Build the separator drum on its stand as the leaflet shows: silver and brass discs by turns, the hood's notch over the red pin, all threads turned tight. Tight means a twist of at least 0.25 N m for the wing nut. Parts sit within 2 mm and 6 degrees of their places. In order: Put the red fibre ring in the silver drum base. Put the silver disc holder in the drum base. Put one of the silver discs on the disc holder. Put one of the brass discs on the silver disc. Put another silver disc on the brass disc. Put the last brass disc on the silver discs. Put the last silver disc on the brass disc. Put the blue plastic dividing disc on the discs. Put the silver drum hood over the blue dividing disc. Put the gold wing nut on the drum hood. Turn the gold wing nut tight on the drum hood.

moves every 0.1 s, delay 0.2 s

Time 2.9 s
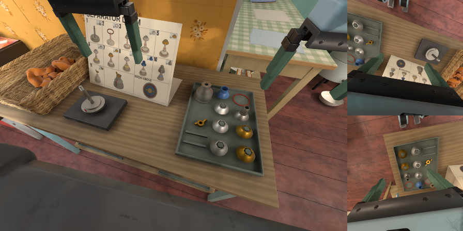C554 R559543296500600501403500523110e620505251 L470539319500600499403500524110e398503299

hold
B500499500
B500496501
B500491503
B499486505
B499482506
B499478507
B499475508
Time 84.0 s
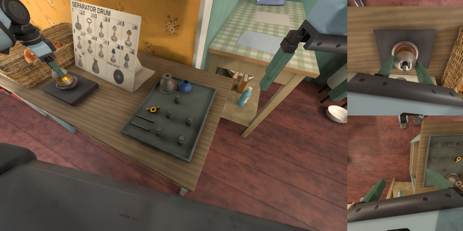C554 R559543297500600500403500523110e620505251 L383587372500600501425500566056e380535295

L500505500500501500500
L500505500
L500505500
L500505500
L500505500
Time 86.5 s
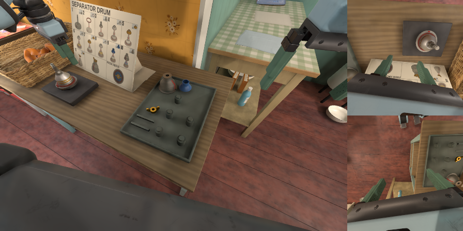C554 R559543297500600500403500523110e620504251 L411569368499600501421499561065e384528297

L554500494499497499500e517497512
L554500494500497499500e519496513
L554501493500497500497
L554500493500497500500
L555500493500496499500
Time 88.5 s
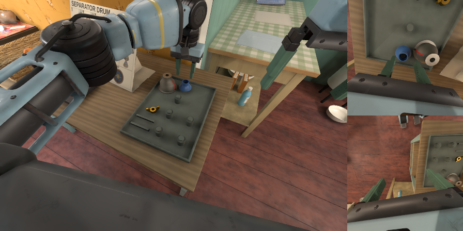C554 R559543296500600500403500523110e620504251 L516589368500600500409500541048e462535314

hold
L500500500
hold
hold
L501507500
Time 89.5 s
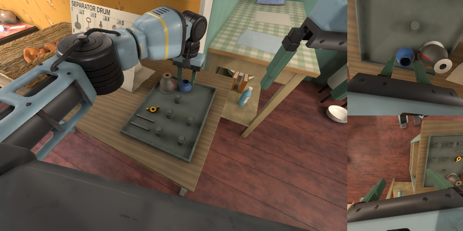C554 R559543296500600500403500523110e620504251 L517598368500600500409500541048e463539313

hold
L500500500500500500474
hold
hold
hold
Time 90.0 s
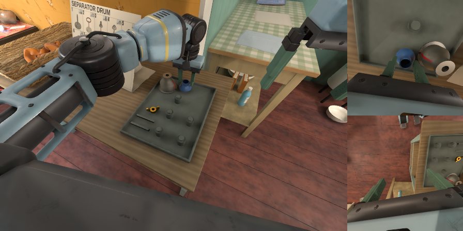C554 R559543296500600500403500523110e620504251 L517598368500600500409500541031e463540313

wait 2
L500484500500500500490
L499467500
L490456498e486473503
L479455494500501500500e470471506
L465461492499502500500e453476506
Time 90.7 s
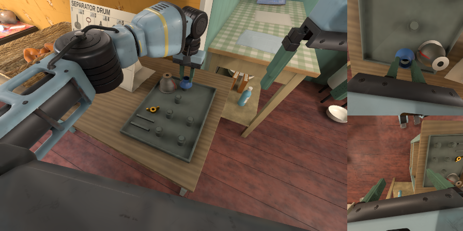C554 R559543296500600500403500523110e620504251 L517589368500600500409500541030e460533314

L455472489499503500500e444484506
L449478488499503500500e441488502
L447480488499504500500e441491497
L446483490499504500500e446494494
L445485493499503500500e450494491
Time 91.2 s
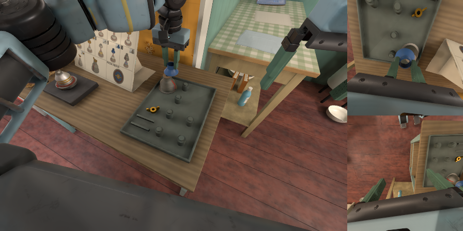C554 R559543296500600500403500523110e620504251 L495572363500600501411500545030e432524316

L444489496499503500500e453495488
L443492499499504500500
L443495502499504500500
L443497504500503501500
L443499506500503501500
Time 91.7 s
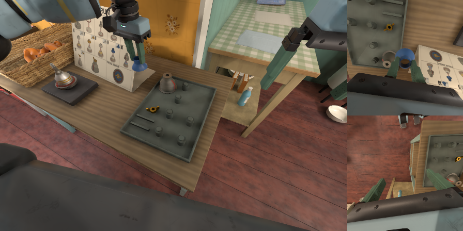C554 R559543296500600500403500523110e620504251 L466565361501600500414500551030e406523310

L443500507500504500500e470501484
L443500507500504500500
L443499507500503501500
L443500507500503501500
L444500507500503500500
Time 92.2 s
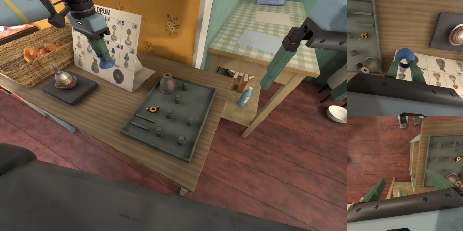C554 R559543296500600501403500523110e620504251 L435565364500600501418500557030e391525302

L443501507500504500500
L443500507500504501500e488499489
L444500507500503501500
L444500507500503501500
L447507506500503500500
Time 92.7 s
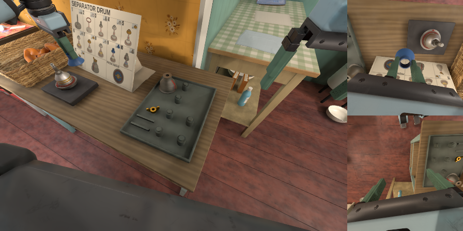C554 R559543296500600500403500523110e620504251 L405565369500600500422500562030e383526296

L452514506500503500500
L470524504
L489532502
L499531501e494510497
L501522500e496505497
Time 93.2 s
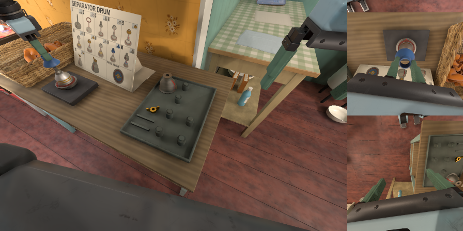C554 R559542296500600501403500523110e620504251 L382572372501600500425501566030e382531296

L500512500
hold
hold
hold
hold
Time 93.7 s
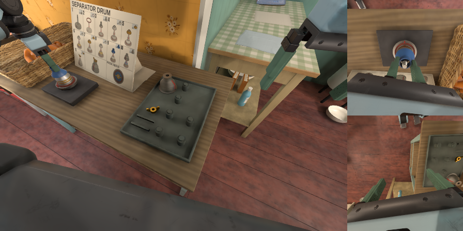C554 R559543296500600500403500523110e620504251 L382581372500600500424500566030e381532295

L500501500
L501503500
L501504500
L500505500
hold
L501502500
hold
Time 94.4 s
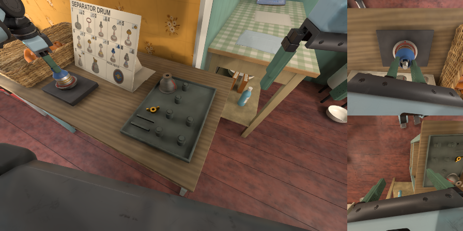C554 R559543296500600500403500523110e620504251 L382583372500600500424500566030e380533295

L500500501
L499500500
hold
L499501499
L500503499
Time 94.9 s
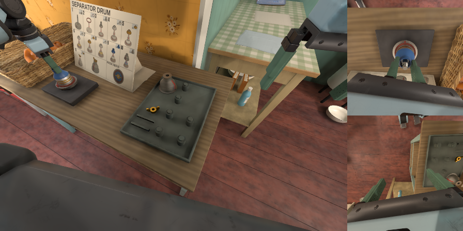C554 R559543296500600500403500523110e620504251 L382583372500600500424500566030e380533295

L500504500
L500504501
hold
hold
L500502500500501500514
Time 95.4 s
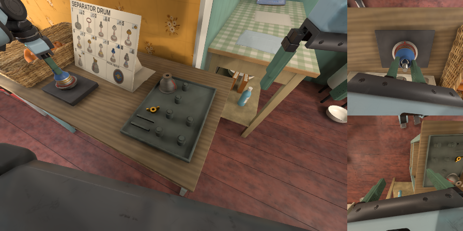C554 R559543297500600500403500523110e620504251 L382584372500600500424500565030e380534295

hold
hold
hold
L500491500
L500476500
